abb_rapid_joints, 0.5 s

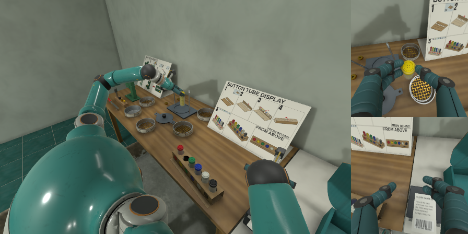R joints 97 129 -55 137 96 -48 125, 464 -340 190, 66 13 -74, 20 -98 1, 55, tips 0 -37 145, 12 36 147, -12 36 147. L joints 108 90 -53 120 -105 71 -42, 594 241 228, 71 -15 -69, -22 -98 -2, 22, tips 0 19 145, 12 -20 147, -12 -20 147. Torso joints 348. Base. Camera 71 -423 646, 48 67 -57, 79 -61 -6
T_ROB_R: MoveAbsJ [97.4,129.0,-54.8,137.3,95.6,-48.5,124.6], vmax, fine, tool0;
T_ROB_R: g_MoveTo 55.4;
T_ROB_R: Set_thumb [0.0,-36.8,145.3];
T_ROB_R: Set_index [11.5,35.6,146.7];
T_ROB_R: Set_middle [-11.5,35.7,146.8];
T_ROB_L: MoveAbsJ [108.2,90.5,-52.6,119.5,-104.5,70.6,-41.9], vmax, fine, tool0;
T_ROB_L: g_MoveTo 22.4;
T_ROB_L: Set_thumb [0.0,19.3,145.4];
T_ROB_L: Set_index [11.5,-20.0,146.5];
T_ROB_L: Set_middle [-11.5,-20.5,146.8];
Set_torso [347.5];
Set_base [0.0,0.0,0.0];

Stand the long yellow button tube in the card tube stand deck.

T_ROB_R: g_MoveTo 55.5;
T_ROB_R: Set_index [11.5,35.5,146.8];
T_ROB_R: Set_middle [-11.5,35.9,146.9];
T_ROB_L: MoveAbsJ [105.4,91.2,-49.1,127.4,-94.2,62.1,-55.7], vmax, fine, tool0;
T_ROB_L: g_MoveTo 7.5;
T_ROB_L: Set_thumb [0.0,10.9,142.5];
T_ROB_L: Set_index [11.5,-14.0,144.7];
T_ROB_L: Set_middle [-11.5,-12.3,144.1];
Set_base [-0.2,-0.2,0.0];
